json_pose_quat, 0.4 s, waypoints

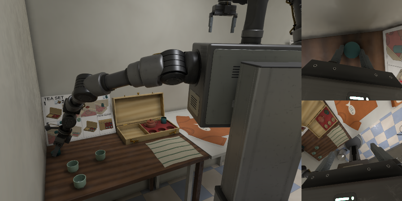R 452 -65 673, 0 0 -100, 0 -100 0, 110. L 351 829 18, -2 42 -91, 100 5 0, 47. Base. Camera -597 385 619, 95 -7 -31, -7 -100 2
{"right": {"position": [0.452, -0.065, 0.673], "rotation": [0.000, 1.000, 0.000, 0.000], "gripper": 0.110}, "left": {"position": [0.351, 0.829, 0.018], "rotation": [0.158, -0.673, -0.707, -0.149], "gripper": 0.047}, "base": [0.000, 0.000, 0.000]}

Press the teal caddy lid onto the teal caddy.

{"left": {"position": [0.352, 0.829, 0.031], "rotation": [0.156, -0.679, -0.702, -0.150], "gripper": 0.038}}
